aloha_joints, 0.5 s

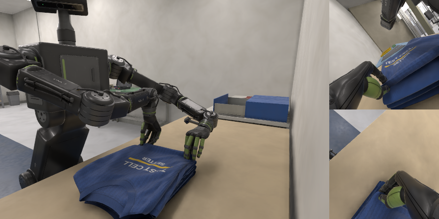R joints 65 -18 -92 81 65 -89 9, 263 170 874, -1 -55 -83, -1 83 -55, 0, tips 16 36 124, 21 50 126, 4 50 126, -13 47 122, -27 49 109. L joints 51 43 -67 64 -37 68 80, 489 157 877, -1 -56 -83, 0 83 -56, 3, tips 15 -33 125, 20 -51 126, 9 -51 127, -13 -48 122, -28 -49 109. Torso joints 460. Base. Camera 777 -457 1202, -53 83 -21, 84 54 0
[0.896, 0.753, -1.175, 1.118, -0.643, 1.190, 1.394, 0.03, 0.015, -0.033, 0.125, 0.020, -0.051, 0.126, 0.009, -0.051, 0.127, -0.013, -0.048, 0.122, -0.028, -0.049, 0.109, 1.132, -0.312, -1.603, 1.421, 1.141, -1.551, 0.161, 0.00, 0.016, 0.036, 0.124, 0.021, 0.050, 0.126, 0.004, 0.050, 0.126, -0.013, 0.047, 0.122, -0.027, 0.049, 0.109, 0.460, 0.000, 0.000, 0.000]

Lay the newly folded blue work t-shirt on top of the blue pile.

[0.932, 0.788, -1.194, 1.183, -0.676, 1.164, 1.458, 0.00, 0.019, -0.069, 0.109, 0.019, -0.030, 0.117, 0.005, -0.038, 0.120, -0.013, -0.048, 0.121, -0.028, -0.049, 0.109, 1.142, -0.285, -1.568, 1.474, 1.144, -1.540, 0.169, 0.00, 0.020, 0.069, 0.109, 0.019, 0.030, 0.116, 0.005, 0.040, 0.120, -0.013, 0.047, 0.122, -0.027, 0.049, 0.109, 0.460, 0.000, 0.000, 0.000]
